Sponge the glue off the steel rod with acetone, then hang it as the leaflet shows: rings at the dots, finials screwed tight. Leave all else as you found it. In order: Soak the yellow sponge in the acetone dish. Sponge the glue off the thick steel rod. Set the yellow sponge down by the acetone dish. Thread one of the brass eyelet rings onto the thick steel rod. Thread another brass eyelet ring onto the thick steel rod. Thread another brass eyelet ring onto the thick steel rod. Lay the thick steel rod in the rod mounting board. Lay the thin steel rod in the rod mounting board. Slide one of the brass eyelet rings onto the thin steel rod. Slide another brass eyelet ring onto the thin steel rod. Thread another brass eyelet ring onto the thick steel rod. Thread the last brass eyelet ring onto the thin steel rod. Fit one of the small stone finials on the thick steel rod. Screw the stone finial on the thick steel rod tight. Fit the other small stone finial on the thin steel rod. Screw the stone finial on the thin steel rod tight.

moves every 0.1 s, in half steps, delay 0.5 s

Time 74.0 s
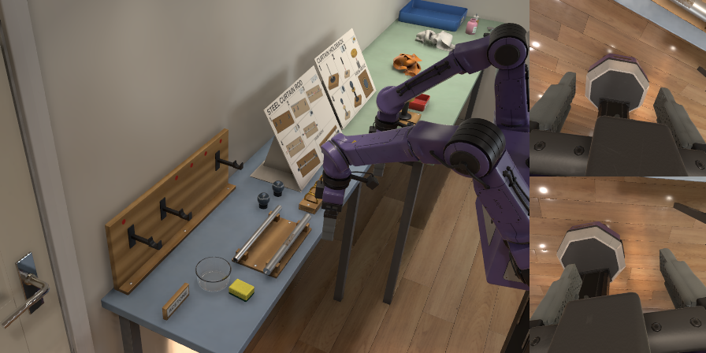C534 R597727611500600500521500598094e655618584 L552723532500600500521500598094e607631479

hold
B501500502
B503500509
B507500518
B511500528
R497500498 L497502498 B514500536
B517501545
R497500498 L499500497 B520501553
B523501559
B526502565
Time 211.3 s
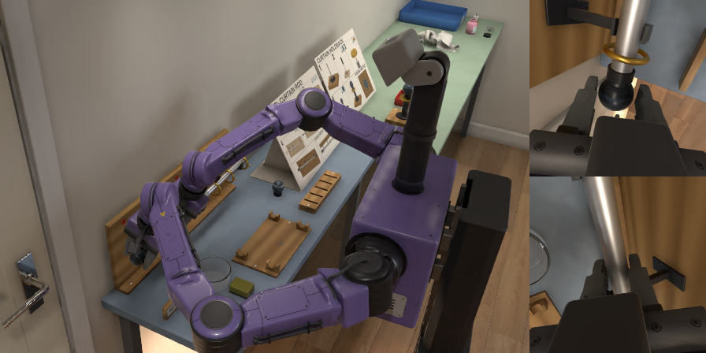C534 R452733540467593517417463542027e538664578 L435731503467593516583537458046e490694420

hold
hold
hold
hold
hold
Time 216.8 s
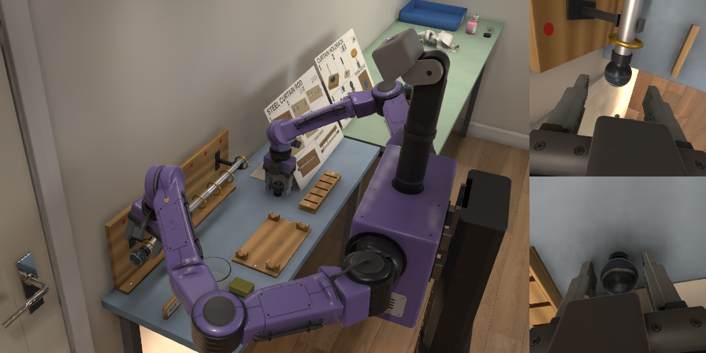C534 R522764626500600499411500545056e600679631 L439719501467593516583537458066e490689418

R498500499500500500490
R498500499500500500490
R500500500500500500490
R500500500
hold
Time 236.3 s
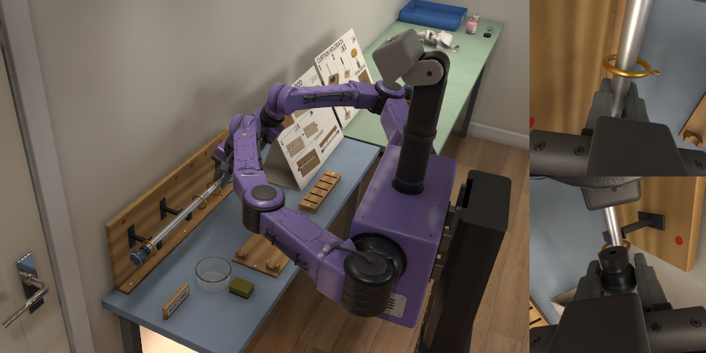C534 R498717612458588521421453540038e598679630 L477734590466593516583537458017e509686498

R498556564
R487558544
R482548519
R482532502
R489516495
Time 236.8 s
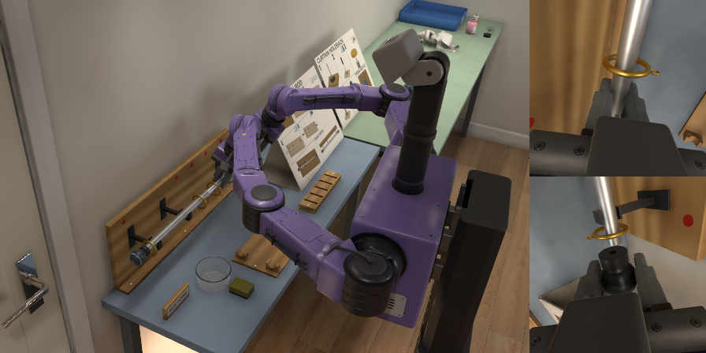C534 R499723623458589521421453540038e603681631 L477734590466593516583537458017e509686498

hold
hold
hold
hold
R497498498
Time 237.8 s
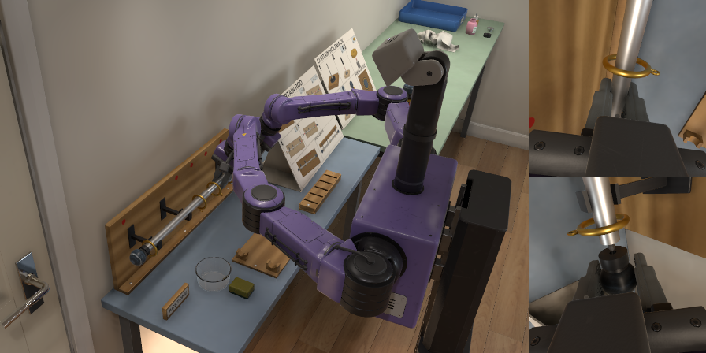C534 R496734630458588521421453540038e602683631 L477734590466593516583537458017e509686498

R497500493
R496498495
R496498495
hold
R500498500 L500500500
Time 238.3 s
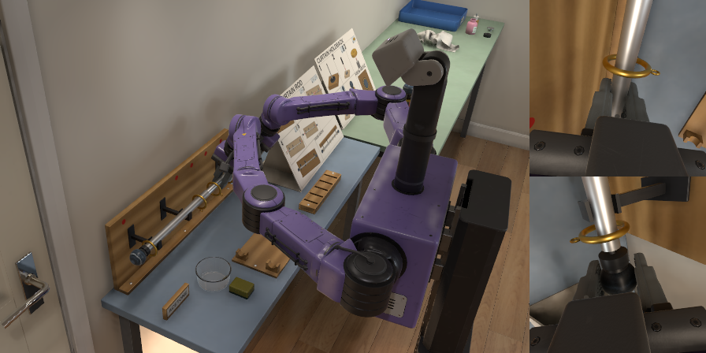C534 R496733628458588521421453540038e601683631 L477734590466593516583537458017e509686498

L500500500
R500498500
hold
hold
hold
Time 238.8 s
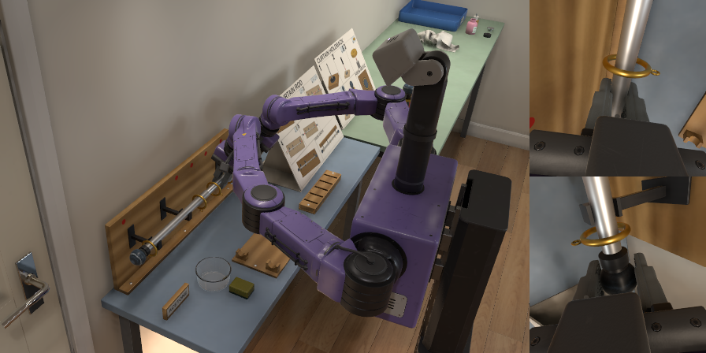C534 R495733628458588521421453540038e601683631 L477734589466593516583537458017e509686497

R500500500500500500513
hold
R500500500
hold
hold
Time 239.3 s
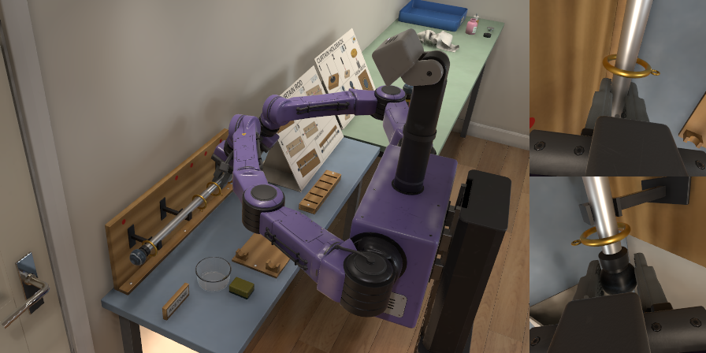C534 R495733628459588521421453540038e601683631 L477734590467593516583537458017e509685498

hold
R499502502502500504500
R495504504505500513500
R492508509510500524500
R492510512513500531500
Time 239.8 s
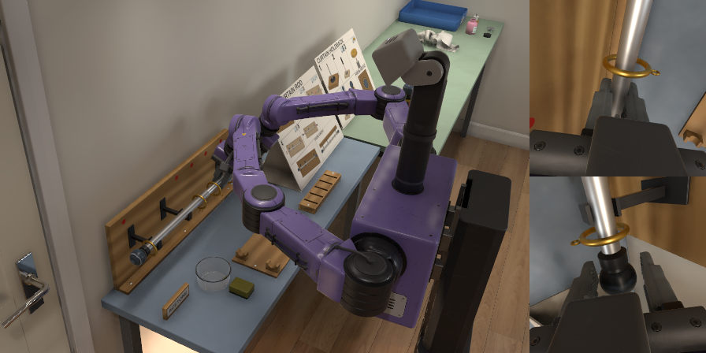C534 R495733628458588521421453540051e601683631 L477734590467593516583537458017e509686498

R494510508514500529494
R501512503510500521500
R503514499
R497518501
R491524503
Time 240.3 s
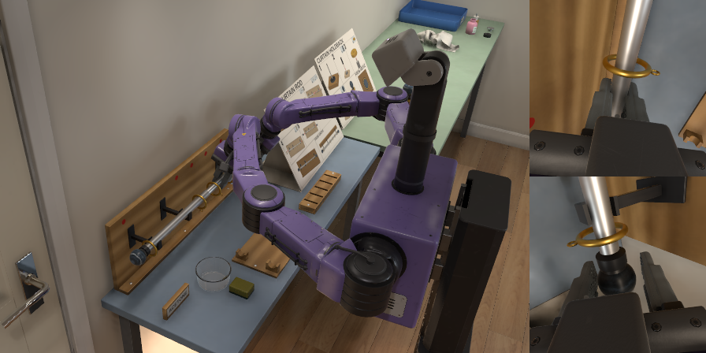C534 R494734629452584524425446538051e603684631 L477734590467593516583537458017e509686498

R486530507
R484526509
R481510511
R483492510
R494478506
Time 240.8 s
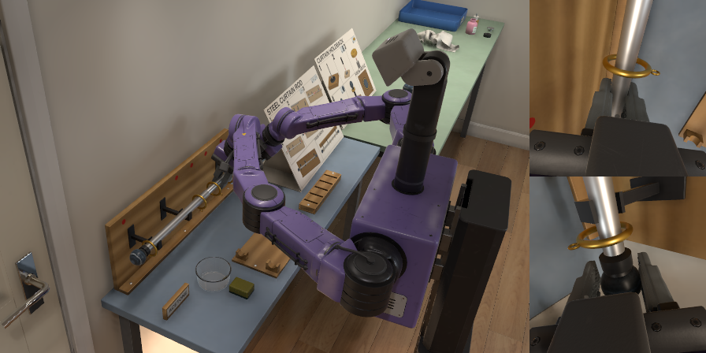C534 R494736630442576529432435535046e607686631 L477734590466593516583537458017e509685498

R508468496
R522460488
R527456485
R529458486
R526468486
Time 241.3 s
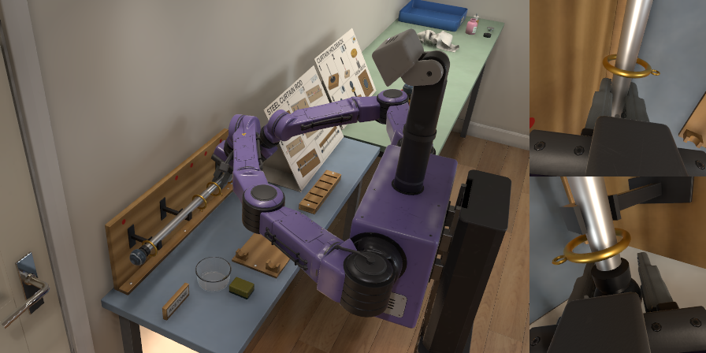C534 R490739632443577529432436535046e604686631 L477734589467593516583537458017e509686498

R526488486
R521506490
R508522496
R492532504
R479540510
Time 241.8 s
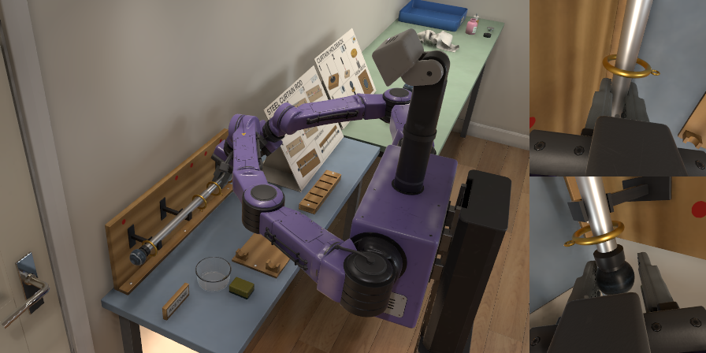C534 R495732629442577529432436535046e608685631 L477733590467593517583537459017e509685497

R472544513
R473544511
R475536512
R477516513
R481496511
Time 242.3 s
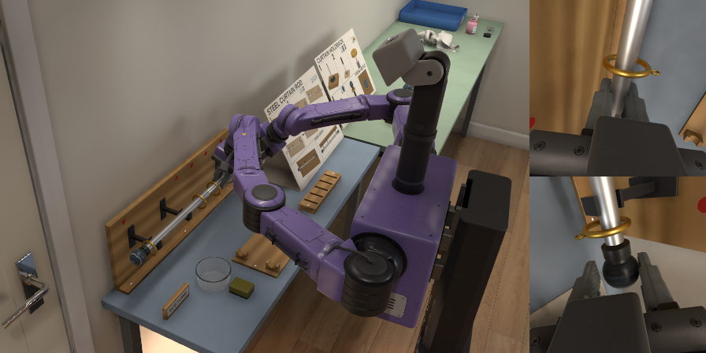C534 R496733629442576529432435535046e610685631 L477733590466593516583537458017e509685498

R494478506
R509468494
R522460488
R527456485
R528458487
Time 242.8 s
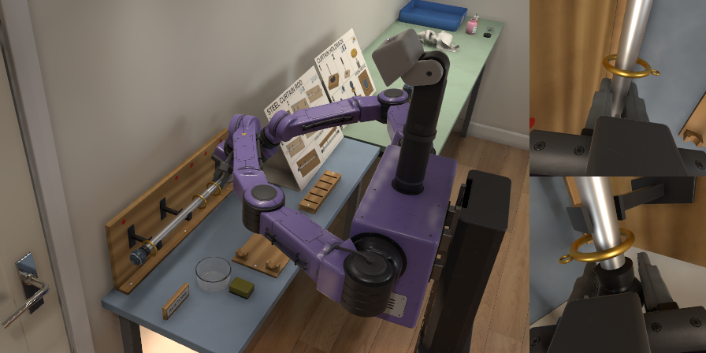C534 R491739631443577529432436535045e604686631 L477734589467593516583537458017e509685498

R526468486
R526488486
R521506490
R508522496
R492532504
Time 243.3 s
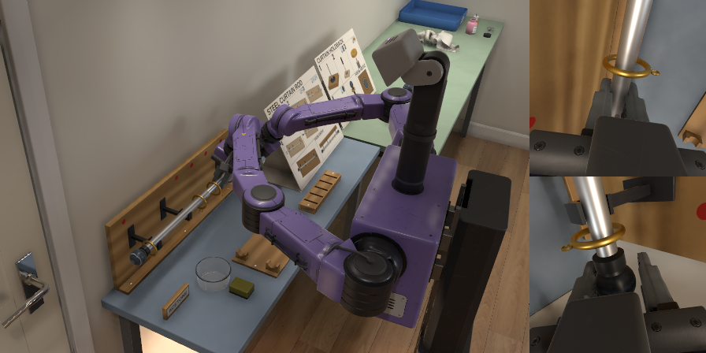C534 R493733630442577529432436535046e606685631 L477733590467593517583537459017e509685497

R479540510e476510503
R472544513e472510503
R472544513e467512502
R475536512
R477516513
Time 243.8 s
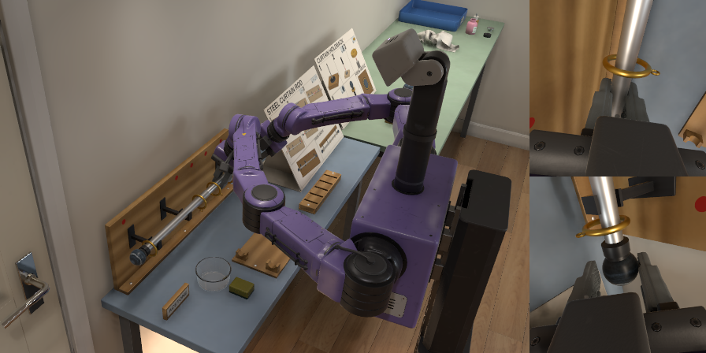C534 R497732628442576529432435535046e611685631 L477734589466593516583537458017e509686498

R478500512
R484492509
hold
hold
hold
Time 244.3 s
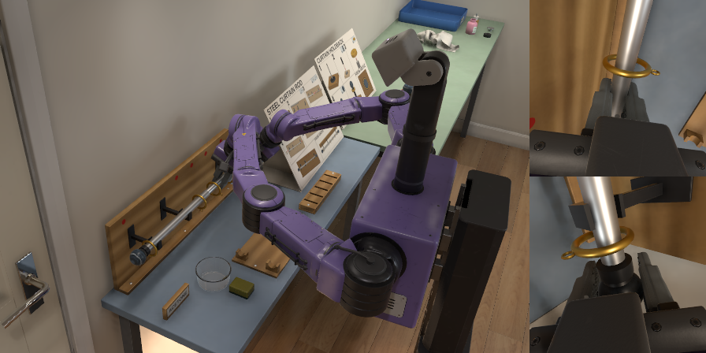C534 R492739631442577529432436535046e605686631 L477734589467593516583537458017e509685498

R504486498
R512476493
R522464488
R526458486
R529456486
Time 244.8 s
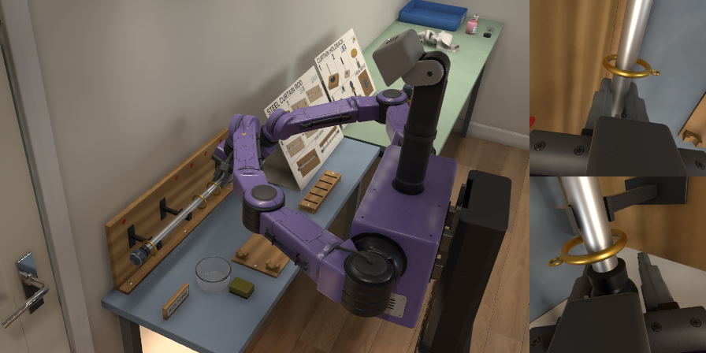C534 R490738632443577529432436535046e603686631 L477733590467593517583537459017e509686498

R526462486
R526480486
R525500488
R512518493
R496528502
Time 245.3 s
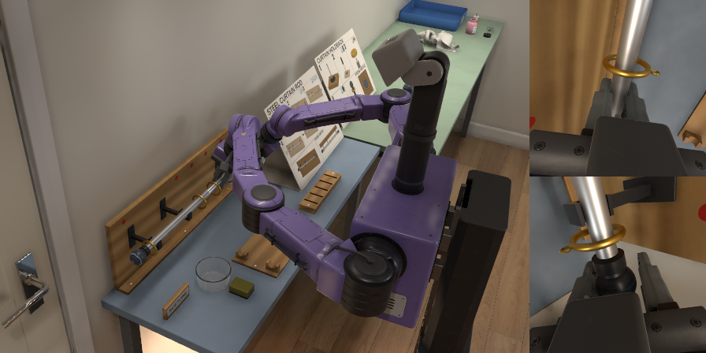C534 R493734630442577529432436535046e606685631 L477733590467593517583537459017e509685497

R480536508
R475544512
R472546513
R475542512
R477524513
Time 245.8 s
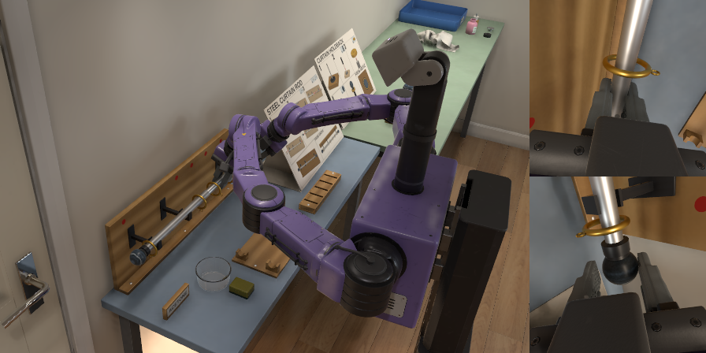C534 R497732628442576529432435535046e611685631 L477734589466593516583537458017e509686498

R478502512
R491484506
R505470496
R518462491
R526456486
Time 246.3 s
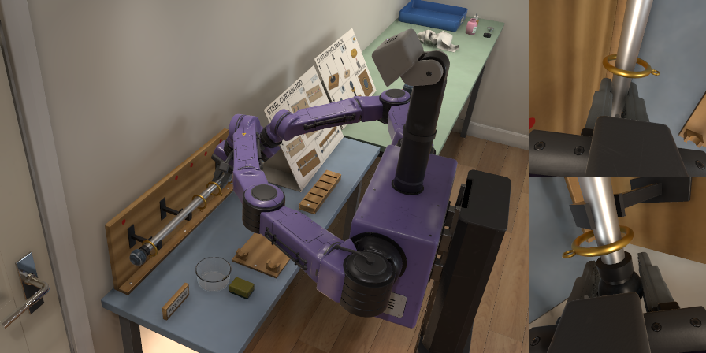C534 R492739630442576529432436535046e606686631 L477734590467593516583537458017e509685498

R526456486
R526462486
R526480486
R525500488
R512518493
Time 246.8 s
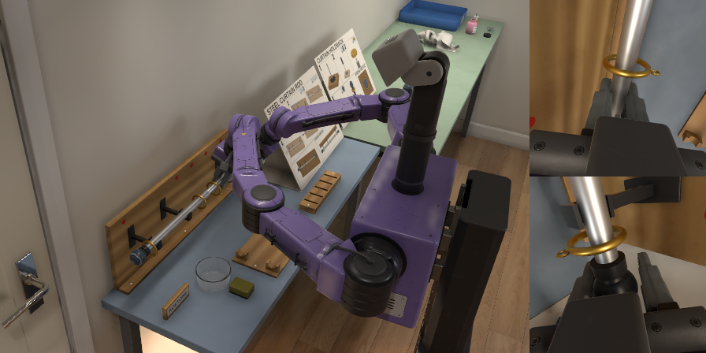C534 R492735631443577529432436535046e605685631 L477733590467593517583537459017e509685498

R496528502
R480536508
R473544511
R472546513
R475542512
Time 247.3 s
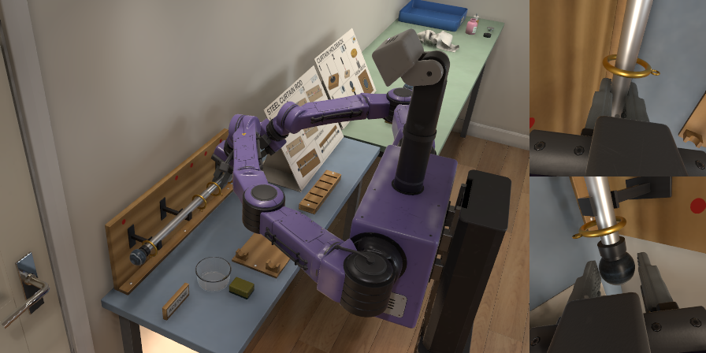C534 R497731628442577529432436535045e610685631 L477734589467593516583537458017e509686498

R478524512e474510502
R479502510
R491484506
R504470498
R518462491
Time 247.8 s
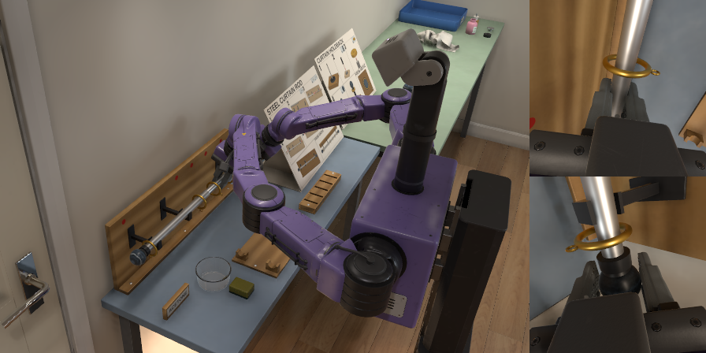C534 R493737630442576529432435535047e607685631 L477734589466593516583537458017e509685498

R526456486
R526456486
R526462486
R526480486
R525500488
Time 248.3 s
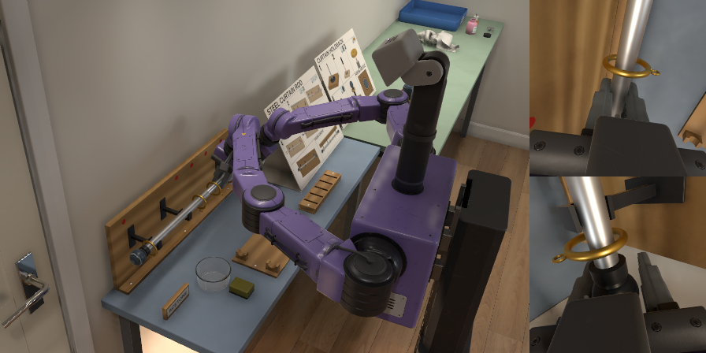C534 R491737631443577528432436535046e604686631 L477733590467593517583537459017e509685497

R512518493
R496530502
R480538508
R473546511
R472548513
